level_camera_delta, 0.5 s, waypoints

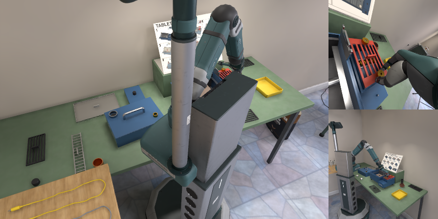R 412 801 1094, 2 100 -1, 59 -1 81, 10, tips 15 28 125, 16 62 126, 7 45 70. Base. Camera 960, -2 69 72, 100 3 0

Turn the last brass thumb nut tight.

R500500500500500500503t488500500i511501500m500500499 B500500500
